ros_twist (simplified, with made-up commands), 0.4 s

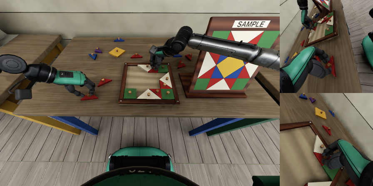R 590 -86 40, -2 0 -100, 90 43 -2, 5, tips 16 35 124, 24 55 125, 6 55 125, -10 42 58, -22 41 52. L 410 250 39, 0 0 -100, -42 91 0, 22, tips 15 -28 124, 24 -65 125, 6 -65 126, -10 -41 66, -21 -39 59. Base. Head 0 44. Camera 170 0 405, 55 0 -83, 0 -100 0

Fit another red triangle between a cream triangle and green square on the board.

right_twist: {linear: {x: 0.000, y: 0.000, z: 0.005}, angular: {x: 0.00, y: 0.00, z: 0.00}}
right_gripper: {position: 0.012}
right_thumb: {thumb_x: 0.000, thumb_y: -0.008, thumb_z: 0.000}
right_index: {index_x: 0.000, index_y: 0.014, index_z: 0.000}
right_middle: {middle_x: 0.000, middle_y: 0.015, middle_z: 0.000}
right_ring: {ring_x: 0.000, ring_y: 0.000, ring_z: 0.000}
right_little: {little_x: 0.000, little_y: 0.000, little_z: 0.000}
left_twist: {linear: {x: 0.001, y: 0.000, z: -0.021}, angular: {x: 0.00, y: 0.00, z: 0.00}}
left_gripper: {position: 0.009}
left_thumb: {thumb_x: 0.000, thumb_y: -0.009, thumb_z: 0.000}
left_index: {index_x: 0.000, index_y: 0.014, index_z: 0.000}
left_middle: {middle_x: 0.000, middle_y: 0.019, middle_z: 0.000}
left_ring: {ring_x: 0.000, ring_y: 0.000, ring_z: 0.000}
left_little: {little_x: 0.000, little_y: 0.000, little_z: 0.000}
cmd_vel: {linear: {x: 0.000, y: 0.000}, angular: {z: 0.000}}
head: {pan: 0.00, tilt: 0.00}
